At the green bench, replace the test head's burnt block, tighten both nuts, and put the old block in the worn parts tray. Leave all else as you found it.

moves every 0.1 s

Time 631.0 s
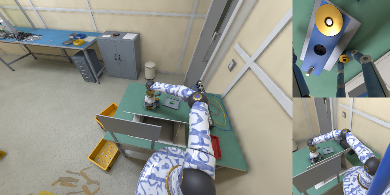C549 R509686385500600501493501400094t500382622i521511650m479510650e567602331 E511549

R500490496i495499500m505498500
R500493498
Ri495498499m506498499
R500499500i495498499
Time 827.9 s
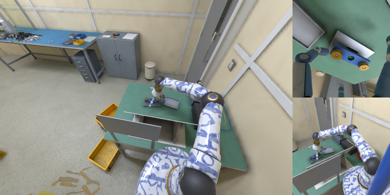C549 R523675397496597522400494506142t500458641i595555629m404556628e579597325 E511549

R500515499
R501507499t500501499
Rt500502498
Rt500502498
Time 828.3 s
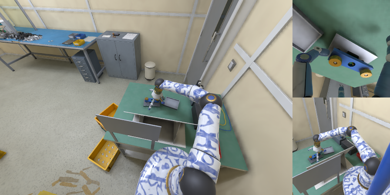C549 R523679397496597522400494506142t500460639i595555629m404556628e579599325 E511549

hold
R499500500
R495500500
R490500500t500501499
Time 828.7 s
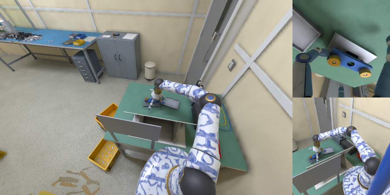C549 R522679397496597522400495506142t500460638i595555629m404556628e579599326 E511549

R485499501t500502497
R481499501t500500497
R476500501t500502497
R470500501t500508497e482505508
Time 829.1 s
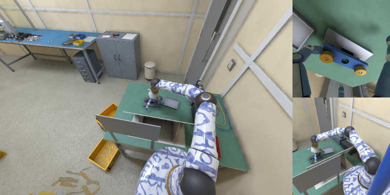C549 R516679398497597522400495506142t500440637i595555629m404556628e573599328 E511549

R466500500
R463501500
R462502501
R461501502
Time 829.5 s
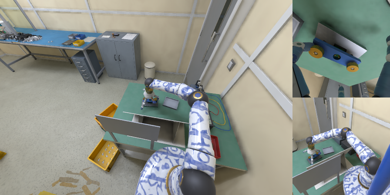C549 R505679398498598522400496507142t500426635i595555629m404556628e565600331 E511549

R461502502
R463502501e478508506
R462502500
R463503501
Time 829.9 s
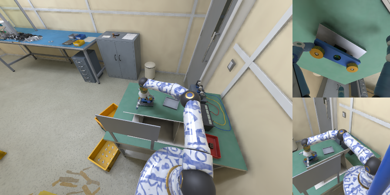C549 R495679399498598522400497507142t500424635i595555629m404556628e556602333 E511549

R462503501
R463503501
R472503500
R483503500t500532500
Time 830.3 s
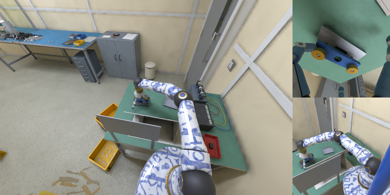C549 R488679400498598522400497507142t500429635i595555629m404556628e549603334 E511549

hold
hold
hold
R495503500t500518508i481489515m520489516
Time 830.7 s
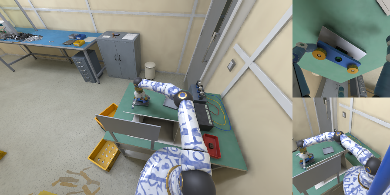C549 R488679400498597522400497507142t500430636i595555629m404555628e548603334 E511549

R502502500t500495514i476486518m525485519
R507498499t500484510
R511493500t500486505e518498497
R513477500t500493499e516491496
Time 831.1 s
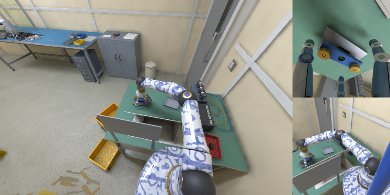C549 R492675399496597522400495506142t500416648i572541646m428541646e554601333 E511549

R512465498t500501499e512483495
R517462497498500500500m501500500e514480493
R527463496496500499500e518482492
R535466493494500499500
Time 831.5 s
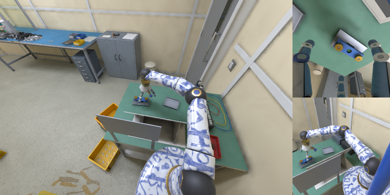C549 R501660397497598519400495506142t500418647i571541647m429541647e561593330 E511549

R537470490493500499500
R533475491494500499500
R526482494495500499500
R514490497
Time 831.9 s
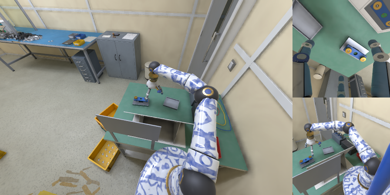C549 R514650394497599512400497506142t500418647i571541647m429541647e569587326 E511549

hold
hold
hold
hold
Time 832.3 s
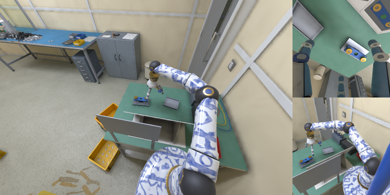C549 R514650394498599511400497506142t500418647i571541647m429541647e569587326 E511549

hold
hold
hold
hold
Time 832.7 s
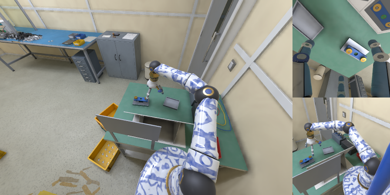C549 R514650394498599511400497506142t500418647i571541647m429541647e569587326 E511549

hold
hold
hold
hold
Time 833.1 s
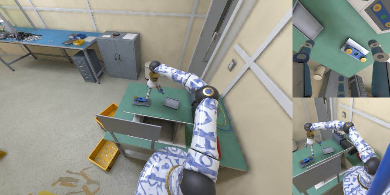C549 R514650394498599511400497506142t500418647i571541647m429541647e569587326 E511549

done
